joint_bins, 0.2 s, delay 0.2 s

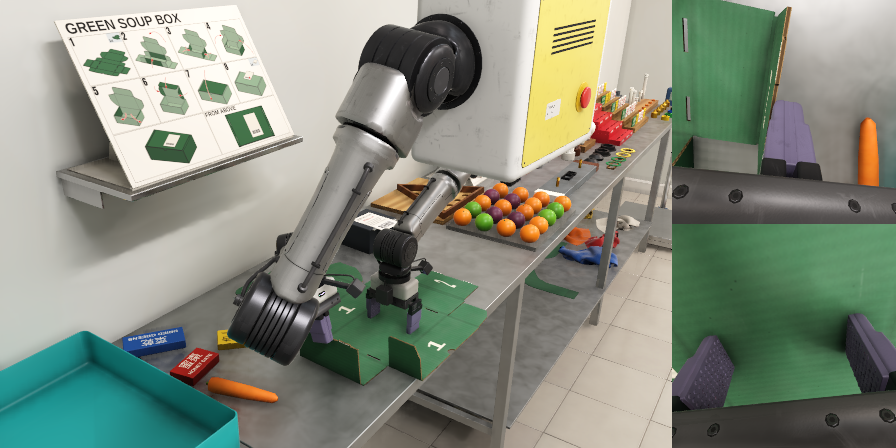R joints 38 24 -105 97 33 -68 1, 255 -65 15, 0 0 -100, -100 -3 0, 94. L joints 8 37 -53 112 42 -95 58, 249 179 93, -28 -1 -96, -4 100 0, 0. Torso joints 623. Base. Camera -441 942 763, 60 -70 -39, -76 -65 0

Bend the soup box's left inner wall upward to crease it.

128 128 128 128 128 128 128 255 128 114 117 137 97 123 141 1 128 128 128 128
